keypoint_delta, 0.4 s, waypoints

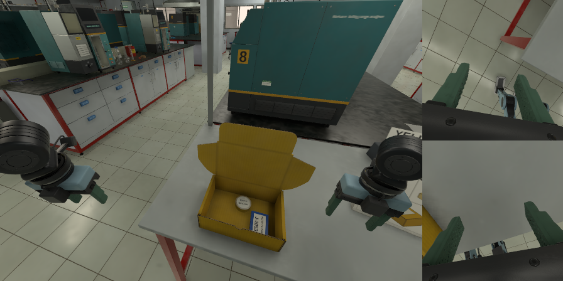R 366 424 224, -2 100 -5, 90 -1 -44, 80. L -320 380 253, 1 98 18, 100 -1 -2, 60. Base. Camera 1392, 0 60 80, 100 0 0

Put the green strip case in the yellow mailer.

R584507470518501525492498486 L500500500500501500500500500 B500500500
